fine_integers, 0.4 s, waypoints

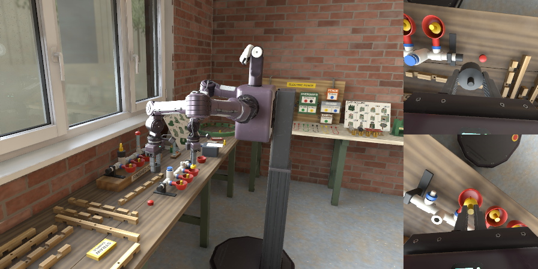R 368 70 112, 0 0 -100, -63 78 0, 11. L 458 364 177, 0 0 -100, 2 100 0, 45. Base. Camera -128 1502 692, 29 -92 -27, -95 -30 2
36837,7028,11232,10513,-29587,42,1122,45770,36407,17666,267,31386,-37,4527,0,0,0

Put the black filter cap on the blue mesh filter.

36806,7050,10644,10526,-29611,6,0,45769,36374,17738,271,31383,-36,3530,-4,-10,-2
